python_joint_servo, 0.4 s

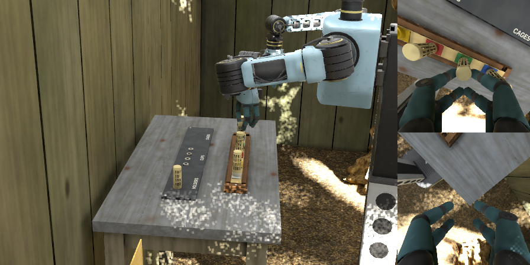R joints 92 98 -96 129 -93 87 -119, 339 -382 179, 0 0 -100, 86 -50 0, 34, tips 18 -25 131, 19 25 131, -19 25 131, -19 -26 131. L joints 76 5 -94 94 -104 85 36, 364 -79 103, 0 -2 -100, 58 -82 1, 18, tips 18 17 131, 19 -17 131, -19 -7 128, -19 7 127. Torso joints 790. Base. Camera -30 1675 734, 29 -89 -35, -95 -31 1
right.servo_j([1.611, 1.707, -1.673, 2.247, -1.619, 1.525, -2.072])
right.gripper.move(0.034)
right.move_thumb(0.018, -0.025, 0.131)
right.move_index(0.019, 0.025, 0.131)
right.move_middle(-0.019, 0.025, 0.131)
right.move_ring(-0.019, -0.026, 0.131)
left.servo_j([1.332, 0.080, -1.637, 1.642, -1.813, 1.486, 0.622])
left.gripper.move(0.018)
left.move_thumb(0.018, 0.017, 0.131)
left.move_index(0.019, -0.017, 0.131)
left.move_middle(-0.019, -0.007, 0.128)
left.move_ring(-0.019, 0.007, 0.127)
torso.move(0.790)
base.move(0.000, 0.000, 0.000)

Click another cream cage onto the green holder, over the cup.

right.gripper.move(0.035)
right.move_ring(-0.019, -0.025, 0.131)
left.servo_j([1.326, 0.080, -1.644, 1.640, -1.819, 1.479, 0.621])
left.gripper.move(0.002)
left.move_thumb(0.018, 0.010, 0.128)
left.move_index(0.019, -0.005, 0.127)
left.move_middle(-0.019, -0.005, 0.127)
left.move_ring(-0.019, 0.005, 0.127)
